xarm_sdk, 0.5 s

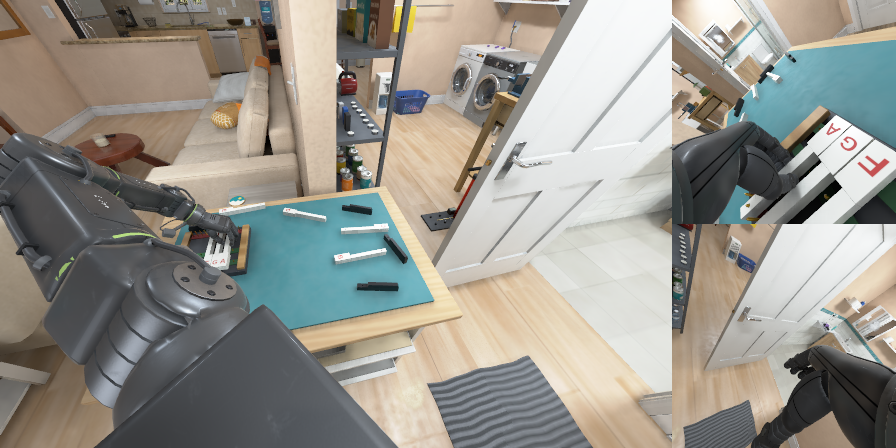R 517 -216 1413, 0 0 -100, 100 0 0, 81, tips 13 -10 103, 18 89 104, 3 90 105, -11 90 102, -24 88 86. L 220 617 874, 0 -1 -100, -76 65 -1, 8, tips 12 -28 104, 18 -48 106, 3 -48 106, -10 -48 102, -23 -43 92. Base. Head 42 46. Camera 112 56 1432, 52 46 -72, 67 -74 0
right.set_servo_cartesian([517.3, -216.4, 1412.8, -179.9, 0.1, 90.0])
right.set_gripper_position(850)
right.move_thumb(12.5, -10.4, 103.3)
right.move_index(17.7, 89.0, 104.3)
right.move_middle(3.3, 89.6, 105.3)
right.move_ring(-10.5, 89.9, 102.2)
right.move_little(-23.7, 87.8, 85.8)
left.set_servo_cartesian([219.5, 616.6, 874.1, -179.3, -0.4, -130.6])
left.set_gripper_position(82)
left.move_thumb(12.4, -27.7, 104.4)
left.move_index(17.6, -48.1, 105.7)
left.move_middle(3.5, -48.0, 105.7)
left.move_ring(-10.3, -48.0, 102.4)
left.move_little(-23.0, -42.7, 91.5)
base.move(0.0, 0.0, 0.0)
head.move(41.9, 46.0)

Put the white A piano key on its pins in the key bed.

right.set_servo_cartesian([517.3, -216.4, 1412.8, -179.8, 0.0, 90.0])
left.set_servo_cartesian([220.1, 616.9, 882.7, -179.3, -0.4, -130.6])
left.set_gripper_position(169)
left.move_thumb(12.7, -22.5, 104.5)
left.move_index(17.7, -53.0, 105.9)
left.move_middle(3.4, -52.6, 105.7)
left.move_ring(-10.4, -53.1, 102.2)
left.move_little(-23.0, -47.4, 91.5)
base.move(-0.2, 0.1, 0.0)
